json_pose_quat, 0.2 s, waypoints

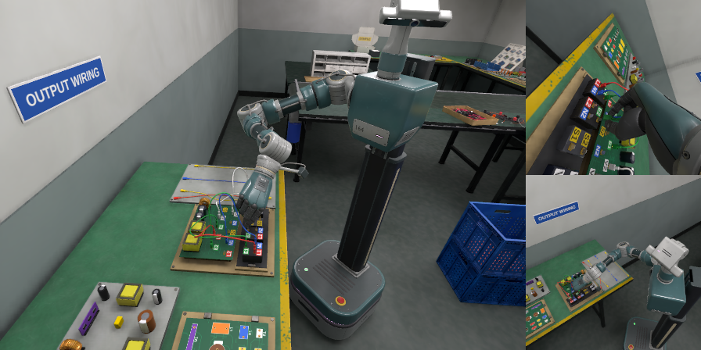R 582 -17 885, 31 -19 -93, 70 70 9, 0, tips 15 35 124, 16 55 125, 6 45 63, -10 43 56, -22 42 51. Base. Camera 942 457 1425, -55 -64 -54, -78 62 5
{"arm": {"position": [0.582, -0.017, 0.885], "rotation": [0.185, 0.384, 0.904, -0.029], "gripper": 0.000, "thumb": [0.015, 0.035, 0.124], "index": [0.016, 0.055, 0.125], "middle": [0.006, 0.045, 0.063], "ring": [-0.010, 0.043, 0.056], "little": [-0.022, 0.042, 0.051]}, "base": [0.000, 0.000, 0.000]}

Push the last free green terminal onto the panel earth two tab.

{"arm": {"position": [0.590, -0.025, 0.884], "rotation": [0.186, 0.383, 0.905, -0.028], "thumb": [0.016, 0.047, 0.120], "index": [0.018, 0.042, 0.121], "ring": [-0.010, 0.044, 0.055]}}
